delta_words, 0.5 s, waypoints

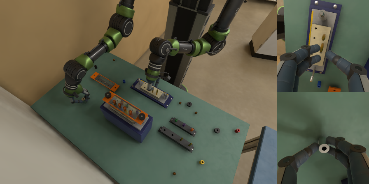R -334 728 404, 9 99 6, 81 -11 57, 13, tips 0 -16 145, 12 14 147, -12 13 147. L 70 657 445, 7 100 4, -49 7 -87, 10, tips 0 14 145, 12 -14 147, -12 -11 145. Base. Camera 763, -1 85 53, 100 2 0

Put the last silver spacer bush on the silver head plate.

R right 53 up 53 away 18 ccw 3 close 13t500512495i500490497m500490497 L right 49 up 16 near 110 ccw 10 open 4t500501500i500499500m500496501 B500500500
